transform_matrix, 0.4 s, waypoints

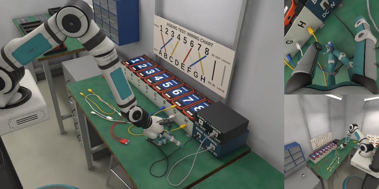R 607 -273 41, 64 -11 -76, -75 12 -65, 5, tips 0 -10 143, 90 -30 145, 8 8 144, -7 7 144, -89 -29 145. Base. Camera 75 -950 861, 42 71 -57, 85 -52 -1
matrix: -0.159 -0.753 0.639 0.607 -0.987 0.118 -0.106 -0.273 0.004 -0.648 -0.762 0.041; gripper: 0.005; thumb: 0.000 -0.010 0.143; index: 0.090 -0.030 0.145; middle: 0.008 0.008 0.144; ring: -0.007 0.007 0.144; little: -0.089 -0.029 0.145
base: 0.000 0.000 0.000

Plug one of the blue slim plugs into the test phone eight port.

matrix: -0.080 -0.751 0.656 0.612 -0.997 0.060 -0.053 -0.265 0.000 -0.658 -0.753 0.076; gripper: 0.004; thumb: 0.000 -0.011 0.143; middle: 0.006 0.008 0.143; ring: -0.006 0.007 0.143
base: 0.000 -0.001 0.000
